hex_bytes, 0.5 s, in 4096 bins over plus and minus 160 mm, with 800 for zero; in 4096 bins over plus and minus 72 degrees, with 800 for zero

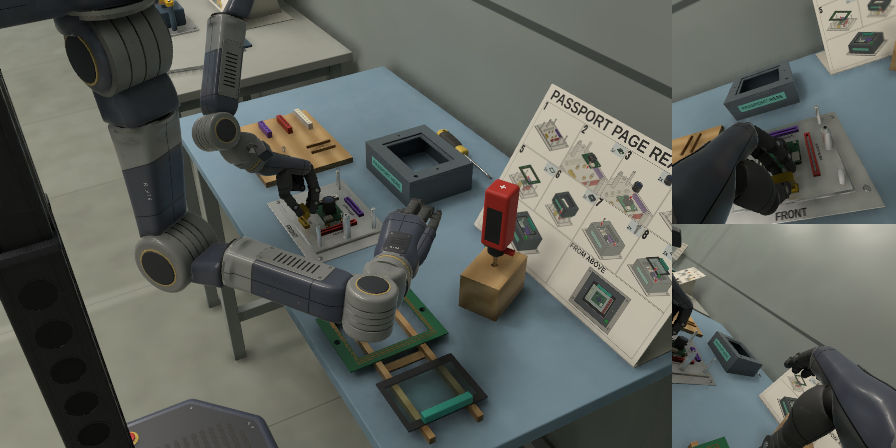R 69 697 883, 23 74 63, 25 -67 70, 96, tips 15 -12 123, 21 106 124, 4 106 125, -13 107 122, -28 104 102. L -102 793 1139, 23 95 -20, -78 5 -63, 5, tips 7 -36 123, 23 -55 124, 1 -57 125, -10 -43 56, -22 -42 51. Base. Camera 845, -3 59 81, 100 6 0

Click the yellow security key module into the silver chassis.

80080080080080080000080080080080080080080080080080080080080080080082380A814800800800FFF80B7FA7F18008008008008097EF8008008008008008007FF80F800
